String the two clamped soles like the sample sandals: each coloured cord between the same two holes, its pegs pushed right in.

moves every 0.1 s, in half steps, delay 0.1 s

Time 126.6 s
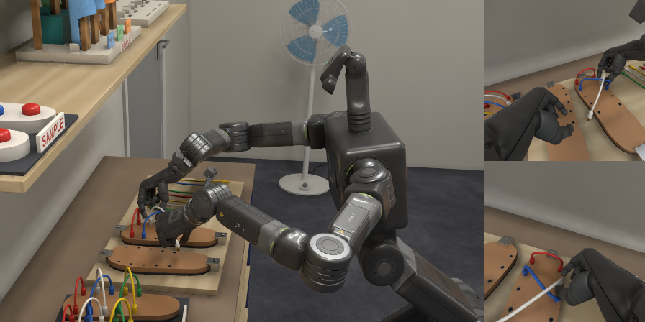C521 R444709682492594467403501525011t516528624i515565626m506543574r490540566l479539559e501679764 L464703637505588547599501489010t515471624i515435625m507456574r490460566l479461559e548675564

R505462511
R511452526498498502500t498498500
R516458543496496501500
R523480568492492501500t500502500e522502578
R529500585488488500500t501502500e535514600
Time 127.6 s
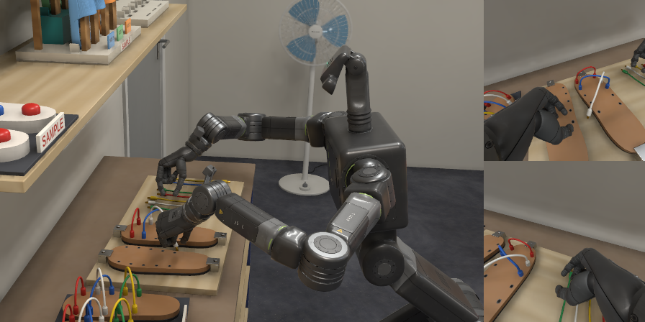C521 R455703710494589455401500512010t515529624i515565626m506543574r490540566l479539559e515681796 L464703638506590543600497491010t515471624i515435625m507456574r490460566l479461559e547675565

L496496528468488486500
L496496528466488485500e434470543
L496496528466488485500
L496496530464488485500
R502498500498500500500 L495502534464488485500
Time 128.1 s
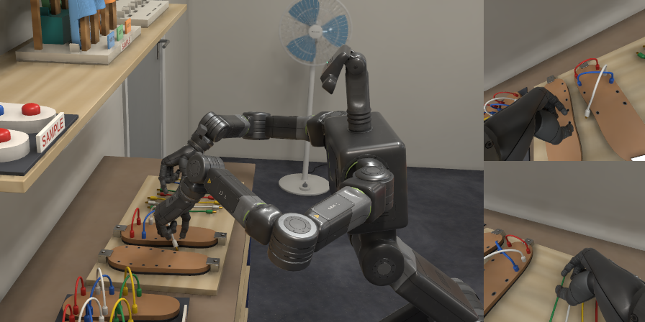C521 R456704713495588454401500511010t515529624i515565626m506543574r490540566l479539559e519682801 L463703644515598516599484504010t515471624i515435625m507456574r490460566l479461559e532669575

L494508542465488487500
L494516548468488486500
L494520548469490488500
L495516540475492491500
R504498501 L499510524485496494500
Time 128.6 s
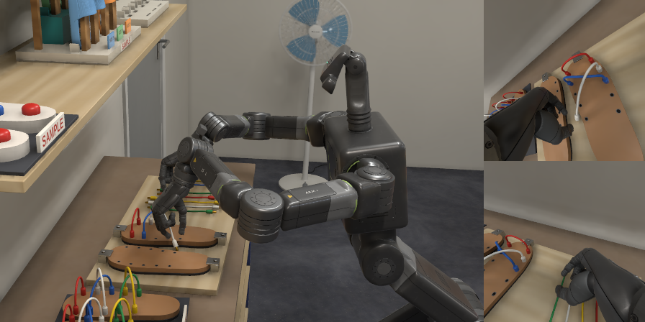C521 R455704713495588453401501511010t515529624i515565626m506543574r490540566l479539559e519682801 L462707654526596490595476520010t515471624i515435625m507456574r490460566l479461559e515664594

hold
L502498498500500500500
hold
L502498498
hold
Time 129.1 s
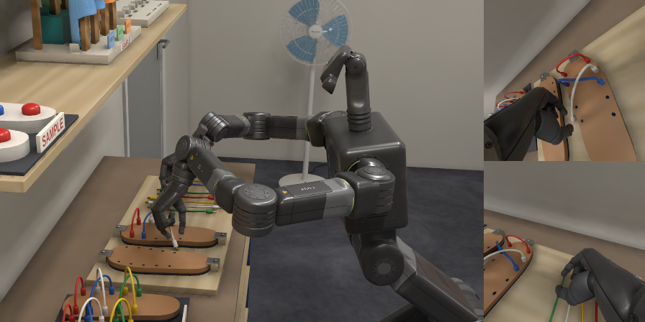C521 R456704713495588453401500511010t515529624i515565626m506543574r490540566l479539559e519682801 L462708656528595486594475522010t515471624i515435625m507456574r490460566l479461559e512664600

R500498498
hold
R502498498
hold
L502498500
hold
L502506500
L502518498
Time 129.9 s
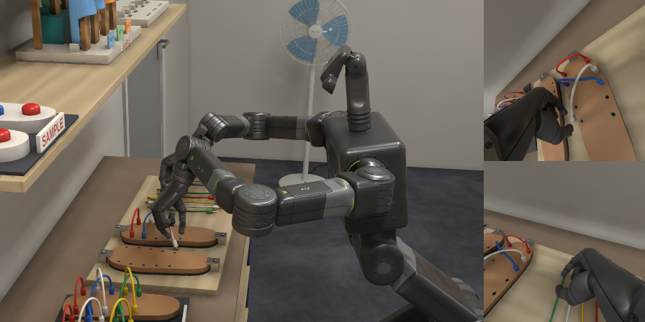C521 R456704713495588453401500511010t515529624i515565626m506543574r490540566l479539559e519682801 L462708656528595486594475522010t515471624i515435625m507456574r490460566l479461559e512664600

L504528499
L504530499e500510498
L502522498
L502510498
hold
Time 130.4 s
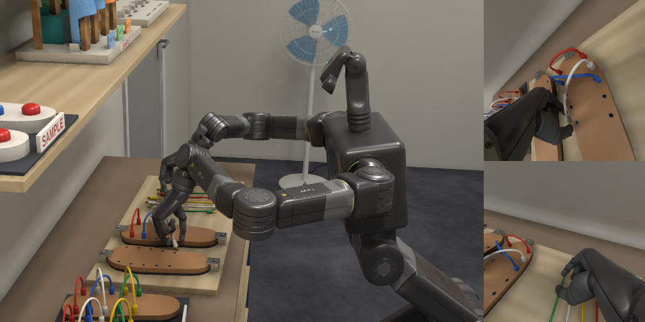C521 R456704713495588453401500511010t515529624i515565626m506543574r490540566l479539559e519682801 L462713656528595486594475522010t514472624i515435625m507456574r490460566l479461559e512666599

hold
Lt502498500
Lt501494500i500503500
hold
Li500503500
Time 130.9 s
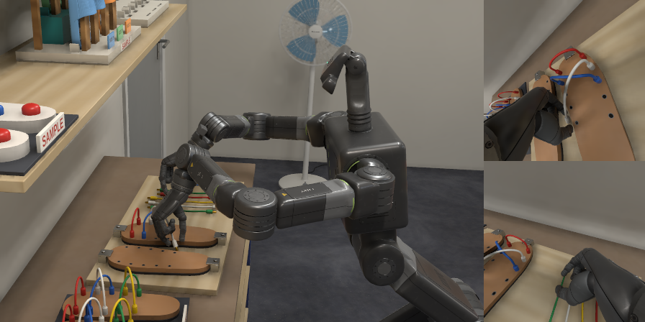C521 R456704713495588453401500511010t515529624i515565626m506543574r490540566l479539559e519682801 L462713656528595486594475522010t514472624i515436625m507456574r490460566l479461559e512666599

Lt501493500i500504501
hold
Lt502492499i501505500
Lt502490499i501507500
Li501507500
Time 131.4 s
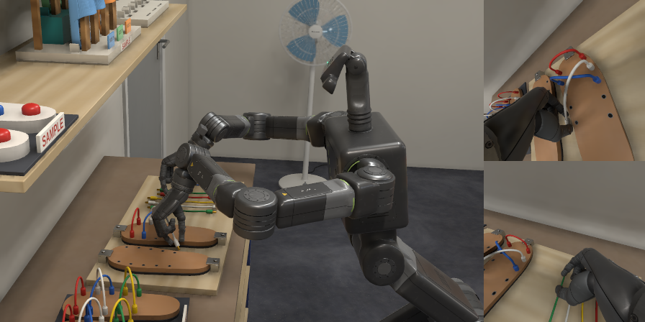C521 R456704713495588453401500511010t515529624i515565626m506543574r490540566l479539559e519682801 L462713656529595487594475522006t513470626i516441626m506456574r490460566l479461559e512666600

Lt502489499i501507499
Lt502491498
Lt502488497i501508498m500500499
Lt502483495i502511497m500500497r500500497l500500498
Lt502481494i502511496l501500497
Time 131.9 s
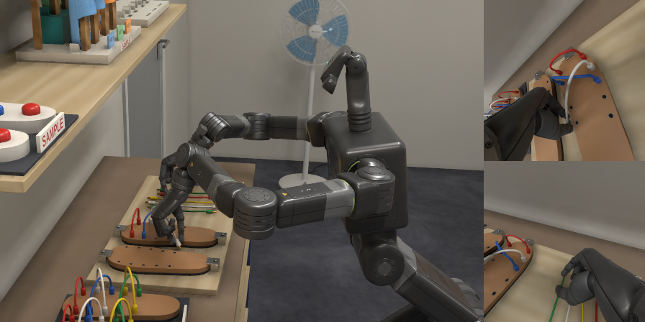C521 R456704713495588453401500511010t515529624i515565626m506543574r490540566l479539559e519682801 L462713656529595487594475522003t514470626i516447626m506456574r490460566l479461559e512666600

Li502512496m500500497r500500497
R500498498 Lt502481495m500500497r500500497l501499498
Li502510497m500500497r500500497l501499498
hold
Lm500500497r500500497l500500498
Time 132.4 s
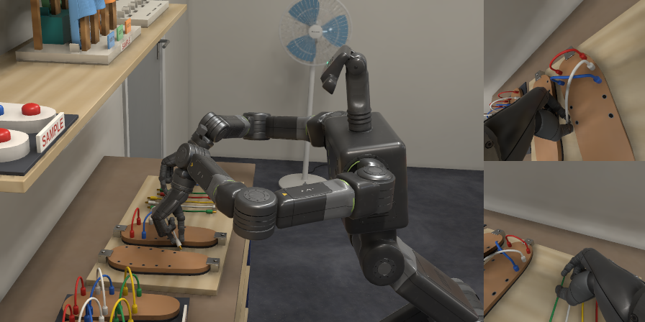C521 R456704713495588453401500511010t515529624i515565626m506543574r490540566l479539559e519682801 L462713656529595487594475522002t514470626i517448626m506456569r490460561l479460555e512666600

L503500496504500503500
L500482498509502505500m500500497r500499497l500500498
L496460499517504510500i501512496m500500497l500499498
L494442499522504513500t502485496i500510497
L492448499526504516500t502488497i500507498m500499499r499498500
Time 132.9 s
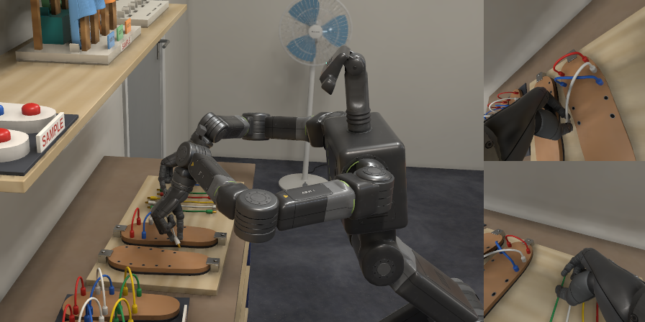C521 R455704713495588453401501511010t515529624i515565626m506543574r490540566l479539559e519682801 L461710656526596492595476520001t513468626i518447626m507456565r490459558l479460553e514665597

L488470500530504516500m500500501r499499501l500500501
R500500488 L484486500532504516500m500500502r500500502l500501502
R499500466 L484494500534504517500m500500503
R499498449 L484498500536504517500e534528460
R497498445 L484502500536504517500
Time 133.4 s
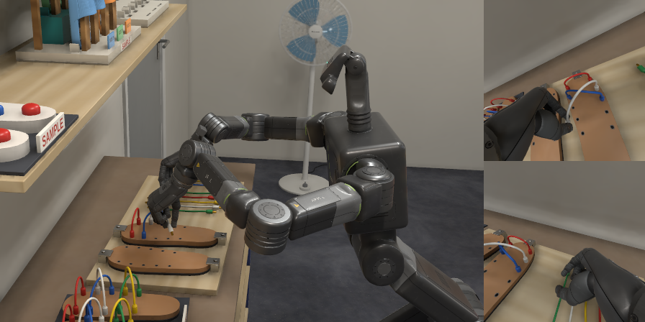C521 R455704710495588453401501511010t515529624i515565626m506543574r490540566l479539559e517683798 L457702657512598518598486511001t514468626i517446626m507456566r490459559l478460554e520669587

R498496457 L484502500536504517500r500500501
R501498480 L483506504534506517500l501500501
L483510504530504516500i501509497
L485514504524502513500i501508497
L490514503517502510500
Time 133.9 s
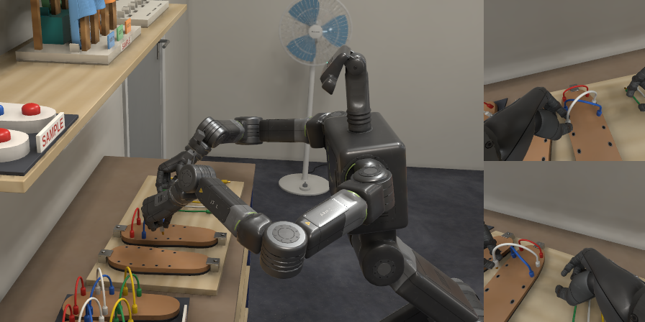C521 R455704701495588453401500511010t515529624i515565626m506543574r490540566l479539559e512683792 L452704659500588547600498504001t514468626i516446626m506456567r490459560l479460554e528677579

L496508499509502505500
hold
L502498500
hold
L498498502501500506500
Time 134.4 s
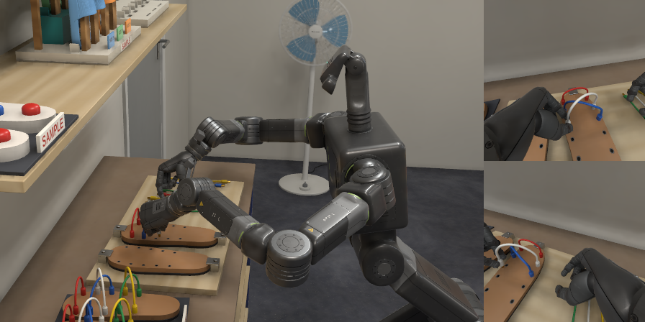C521 R455704701495588453401500511010t515529624i515565626m506543574r490540566l479539559e513683792 L450706659497584554600502503002t513469626i516448626m506456567r490459560l479460555e530681577

L494498501504500515500
L494498499504500517500
L498498500503500510500
hold
hold
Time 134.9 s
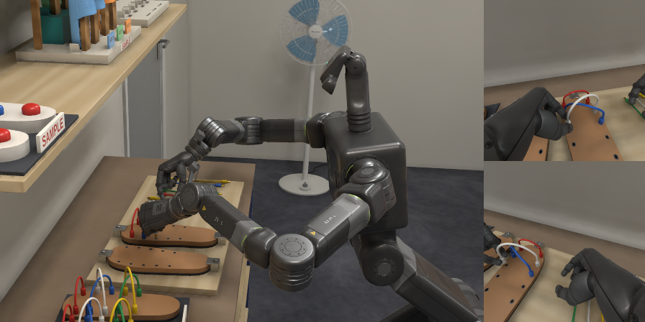C521 R455704701495588453401500511010t515529624i515565626m506543574r490540566l479539559e513683792 L448706659490582556599511503002t513469626i516448626m506456567r490459560l479460555e532683576

L500498500
L500500500
L502504500
L502506502
L502508502
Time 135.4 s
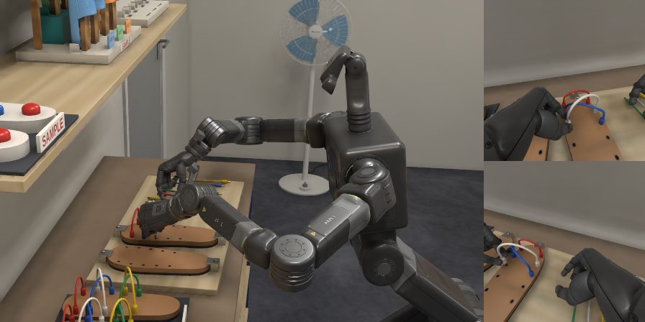C521 R455704701495588453401500511010t515529624i515565626m506543574r490540566l479539559e513683792 L448706659490582556599511503002t513469626i516448626m506456567r490459560l479460555e532683576

L502508502
L502506500
Lt502486497
Lt502485496i502509497
Lt502484496m500500499r500500499l500499499
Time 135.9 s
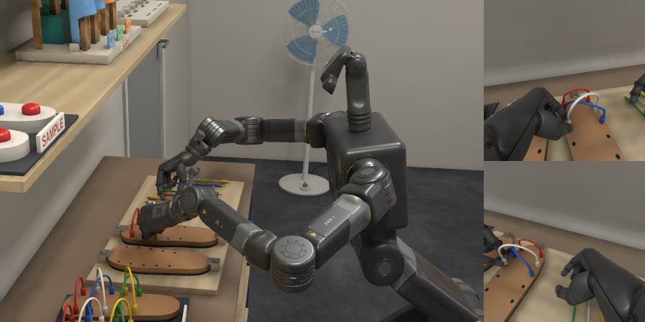C521 R455704701495588453401500511010t515529624i515565626m506543574r490540566l479539559e513683792 L448708659489582556599511503002t514469626i517448626m506456567r490459560l479460555e532684577

L502500500t502482495i502511496m500500498r500499498l500499498
L502492500t502481495i501512496m500500497r500499497
L502484502t502480494i501513495m500500497l500499498
L502484502t502481495i501512496r499499498
Lt502485496i501509497l500500499
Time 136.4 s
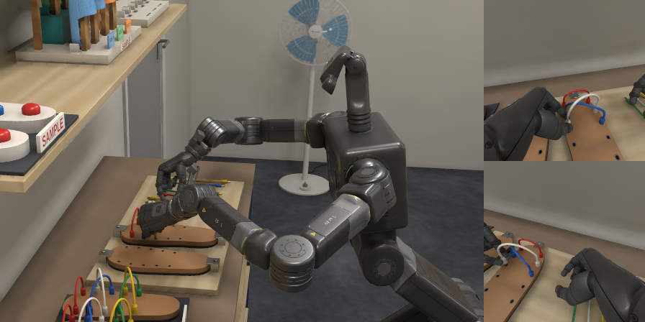C521 R454704701495588453401501511010t515529624i515565626m506543574r490540566l479539559e513683792 L448706659490582556599511503001t513468626i516447626m507456564r490458557l478458552e532683577

Lt502487497i501509497m500500502r500500501l500501501
Lm500500503r500501502
Ll501501502
L504498501i502510497m500500502r500501502
L506498501
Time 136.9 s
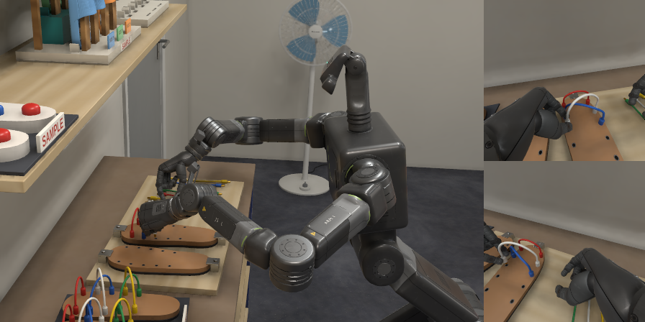C521 R455704701495588453401500511010t515529624i515565626m506543574r490540566l479539559e513683792 L448706659490582556599511503001t513467626i516445627m507456566r490458559l478459553e532683577

L506502501
L504504501
L502508500
L502506500
L502504500
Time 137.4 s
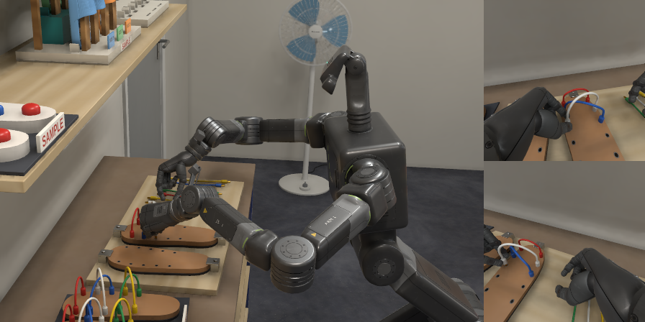C521 R455704701495588453401500511010t515529624i515565626m506543574r490540566l479539559e513683792 L449707659490582556599511503001t513466626i517445627m506456567r490459560l479460554e533684576

hold
hold
Lt502488497i501512496
L502498502t503486496i502514495m500500499r500500499
L502492502t503485496m500500498r500499498l500499499e496490499
L502484502t503484496i503515495m500500497l500499498
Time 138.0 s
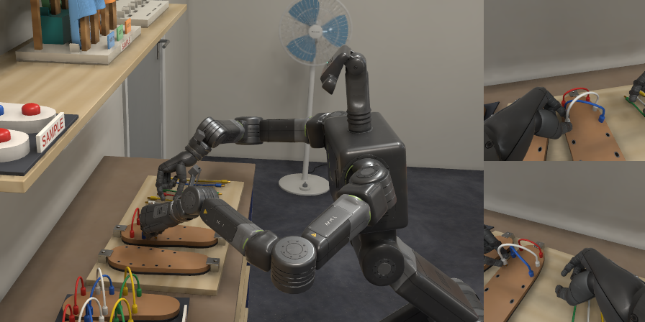C521 R455704702495588453401500511010t515529624i515565626m506543574r490540566l479539559e513683792 L449707659489582556599511503001t514466626i516445627m506456567r490459560l479460554e533684576

Lt502487496i501512496r500499498
Lt502489497i500511497m500500501r499500500l501500500
L502496500r500501501l500501501
Lm500500502r500501502l500501502
Lm500500502
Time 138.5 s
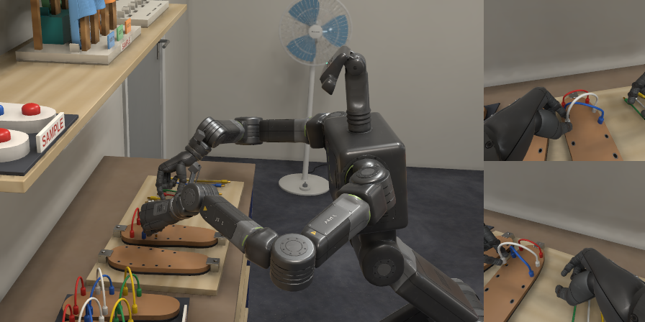C521 R455704701495588453401500511010t515529624i515565626m506543574r490540566l479539559e512683792 L449706659490582556599511503001t513467626i516446626m507456566r490458558l479459553e532682576

hold
hold
L500498502
L500500502
L500504502
L502506502
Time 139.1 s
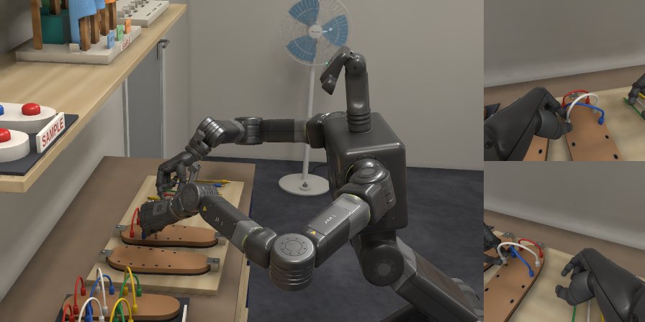C521 R455704701495588453401500511010t515529624i515565626m506543574r490540566l479539559e512683792 L448706659489582556599511503001t514467626i516446626m506456568r490459560l478460554e532682576

L502506502
L502504500
L502502500
hold
hold
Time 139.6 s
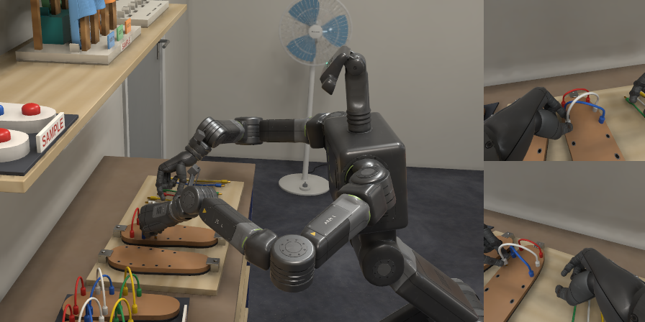C521 R455704701495588453401500511010t515529624i515565626m506543574r490540566l479539559e512683792 L448707659489582556599511503001t514467626i516446626m506456568r490459560l478460554e532683576

Lt501489497i501508498m500500501r500500501l501500501
Lt501494498i500501499m500501503r500500502l501501502
Lt501501498i499492499m500501505l501502503
Lt501504499i499491499m500500505r500500502l501502503
Lt501504499i499491499m500500503r500500502
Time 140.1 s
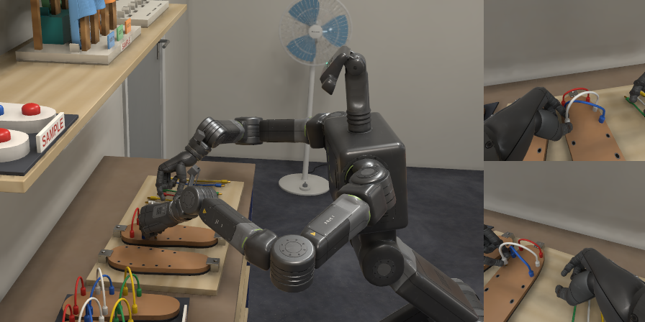C521 R454704701495588453401500511010t515529624i515565626m506543574r490540566l479539559e512683792 L448708659490582556599511503003t514467625i516442626m507457572r490459562l479461556e532683576

Lm500500502r500500502l500500502
Li500498500r500500502
Lr500500502
Ll500499501
Lr500501501
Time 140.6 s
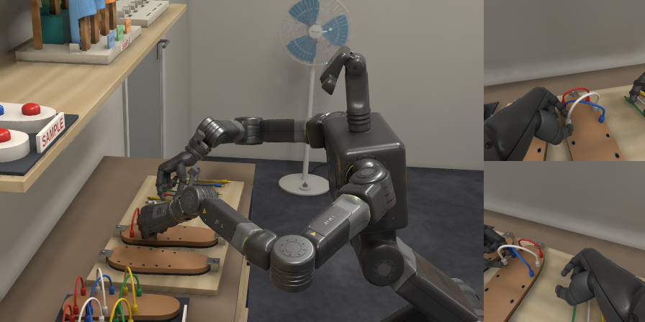C521 R455704701495588453401500511010t515529624i515565626m506543574r490540566l479539559e512683792 L448708659490582556599511503009t515471624i515436625m507457574r490459565l479462559e532683576

L502488498r500501501
L503470492
L504448488
L506432487
L506424489
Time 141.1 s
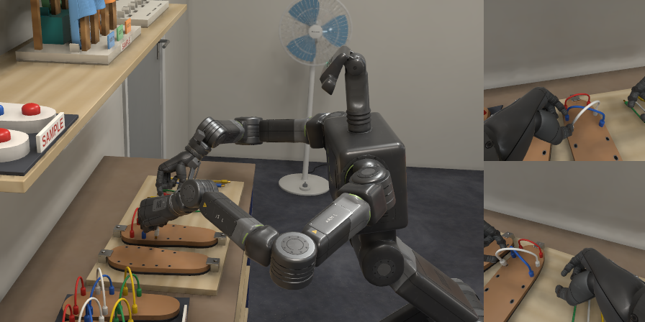C521 R455704701495588453401500511010t515529624i515565626m506543574r490540566l479539559e512683792 L449701657490582556599511503009t515471624i515436625m507457574r490460566l479461559e533681575

L505420493
L512432485496502497500
L526454471495506495500
L543478451491510493500e534476472
L555498437489514490500
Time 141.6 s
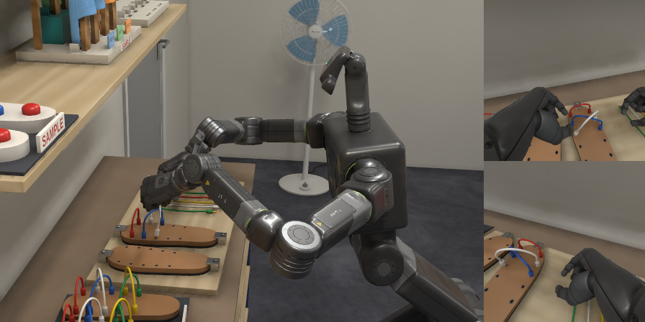C521 R454704702495588453401501511010t515529624i515565626m506543574r490540566l479539559e512683792 L452685652493584554600509500009t515471624i515436625m507457574r490460566l479461559e533674574

L557506433489514488500
L552512442489514488500
L536506460493510493500
hold
hold
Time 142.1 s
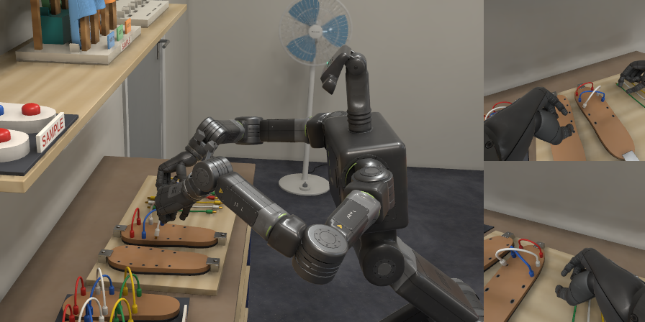C521 R455704701495588453401500511010t515529624i515565626m506543574r490540566l479539559e513683792 L464687637504588547599501489009t515471624i515436625m507457574r490460566l479461559e545671566

L502498502
hold
L494498513496496503500
L481498538493490509500
L472504559490486515500
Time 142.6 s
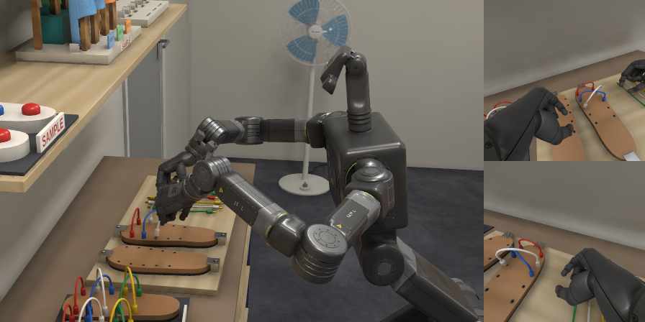C521 R455704701495588453401500511010t515529624i515565626m506543574r490540566l479539559e513683792 L463687638503589546600502491009t515471624i515436625m507457574r490460566l479461559e545671566

L467516568490486517500
L467530562492488515500
L472548555495490509500e462518529
L476554543497494506500
L481554538497496506500
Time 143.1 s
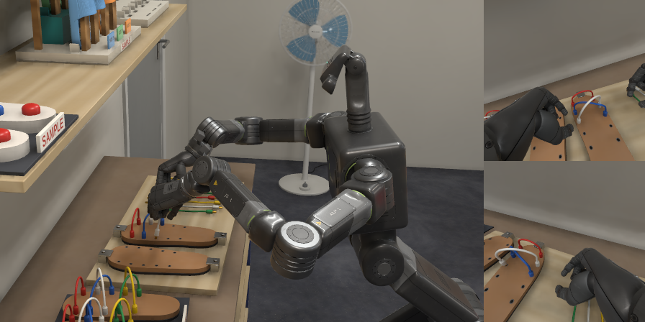C521 R454704701495588453401500511010t515529624i515565626m506543574r490540566l479539559e513683792 L455695654488591539599512501009t515471624i515436625m507457574r490460566l479461559e533674574

L486550530497496504500
L491540521
L494530511
L499524506500500502500
L502516502
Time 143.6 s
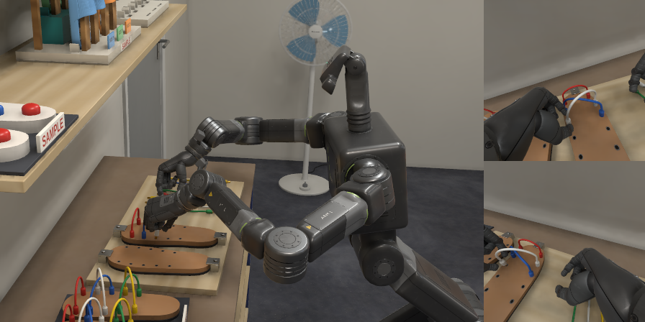C521 R455704702495588453401500511010t515529624i515565626m506543574r490540566l479539559e512683792 L451707660485591538599514503009t515471624i515436625m507457574r490460566l479461559e529680578

L502506502
hold
hold
hold
L500498500t500496500i500505500
L498498498
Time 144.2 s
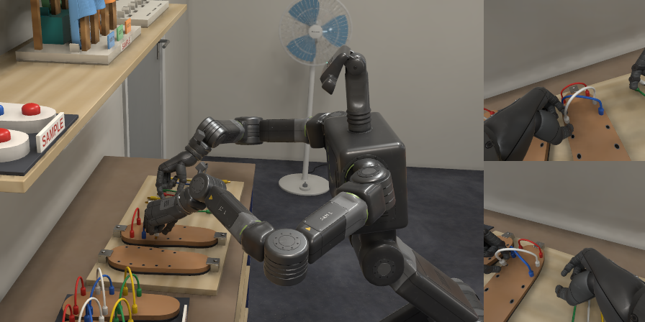C521 R455704702495588453401500511010t515529624i515565626m506543574r490540566l479539559e513683792 L451708660485591538599515503009t515471624i515436625m507457574r490460566l479461559e529681579

Lt500496500i500505500
L500498500t500496500i501505500
Lt500496500i501505500
Lt500498500
Lt501495498i501506498m500500499
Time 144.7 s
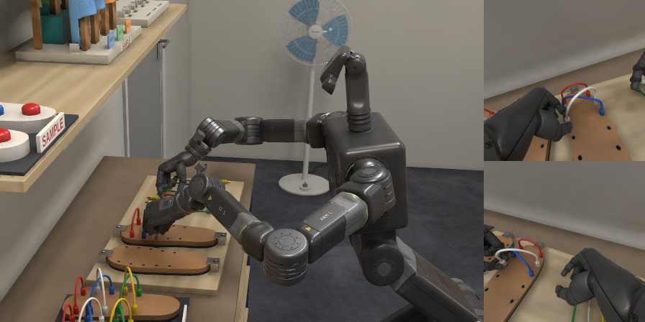C521 R455704702495588453401500511010t515529624i515565626m506543574r490540566l479539559e513683792 L450709660485591538599515503001t515466625i516442626m507457574r490460566l479461559e529681579

Lt501489496i501511495m500500497r500500497l500500498
Lt501484494i502515493l501500497
Li502514494m500500497r500500497
L500498500503500492500t502485495m500500497r500500497l501499497
L498500500504500484500m500500497r500500497
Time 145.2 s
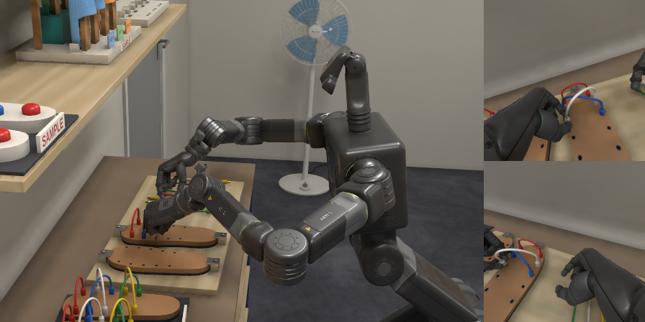C521 R455704701495588453401500511010t515529624i515565626m506543574r490540566l479539559e512683792 L450709660485591538599515503000t515465624i516443625m507456571r490460563l479461557e529681579

L494500499504500482500m500500497r500500497l500500498
L494500499504500482500m500500497r500500497l500500498
L498502498
L500502498501500496500m500500497r500499498l500499498
L502502500
